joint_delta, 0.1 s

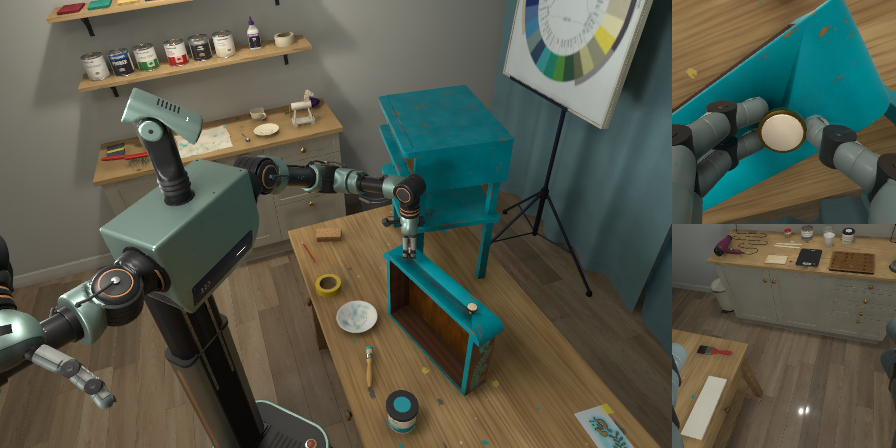R joints 63 101 120 -98 101 -46, 364 -517 861, 77 -39 -50, -47 -88 -4, 126, tips 0 -75 146, 12 74 147, -12 74 147. L joints 6 58 104 60 -103 -56, 428 468 334, 0 -1 -100, -38 93 -1, 22, tips 0 21 145, 12 -18 146, -12 -19 146. Torso joints 928. Camera 809 -562 1324, -41 67 -62, 88 47 -9

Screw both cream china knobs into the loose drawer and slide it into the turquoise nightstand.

R501496499497503499500i500500500m500500500 L507491496492490211485t500490497i500505499m500506498
